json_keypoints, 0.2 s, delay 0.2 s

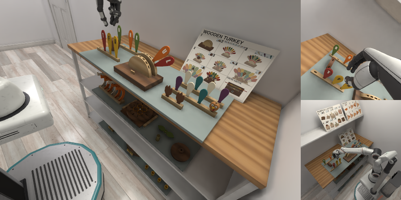R 619 292 1095, 5 3 -100, 98 18 6, 24, tips 22 44 176, 33 89 178, 9 89 178, -14 57 94, -31 56 85. Base. Camera 219 -557 1297, 54 54 -65, 77 -62 12
{"arm": {"points": [612.3, 288.5, 1215.3, 597.2, 288.3, 1094.2, 640.1, 296.4, 1096.7], "thumb": [21.8, 44.1, 176.5], "index": [33.4, 89.4, 178.4], "middle": [8.7, 88.7, 177.9], "ring": [-14.0, 57.2, 94.0], "little": [-30.6, 55.7, 84.9]}, "base": [0.0, 0.0, 0.000]}

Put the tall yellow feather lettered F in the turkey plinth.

{"arm": {"points": [609.1, 306.1, 1189.0, 594.2, 303.9, 1068.0, 637.2, 312.1, 1070.5], "thumb": [21.9, 43.9, 176.5], "index": [33.2, 89.5, 178.4], "middle": [8.1, 88.8, 177.9], "ring": [-14.1, 57.3, 94.2], "little": [-30.4, 55.7, 85.0]}}
